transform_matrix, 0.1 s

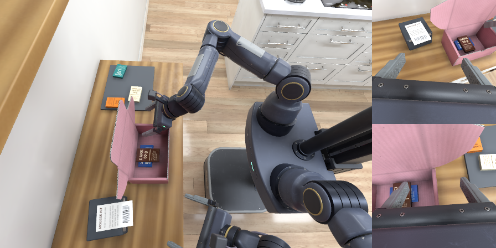R 603 -91 986, 67 -2 -74, -3 -100 0, 100. L 475 243 1069, 76 -31 -58, -38 -93 0, 110. Base. Camera 502 222 1614, -7 -43 -90, -100 1 7
right matrix: 0.738 -0.028 0.674 0.603 -0.021 -1.000 -0.019 -0.091 0.674 0.000 -0.739 0.986; gripper: 0.100
left matrix: 0.532 -0.377 0.758 0.475 -0.218 -0.926 -0.308 0.243 0.818 -0.001 -0.575 1.069; gripper: 0.110
base: 0.000 0.000 0.000

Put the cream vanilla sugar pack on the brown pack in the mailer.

right matrix: 0.712 -0.037 0.701 0.598 -0.024 -0.999 -0.028 -0.142 0.702 0.003 -0.713 0.989; gripper: 0.107
left matrix: 0.532 -0.376 0.758 0.475 -0.218 -0.926 -0.307 0.243 0.818 -0.002 -0.575 1.069
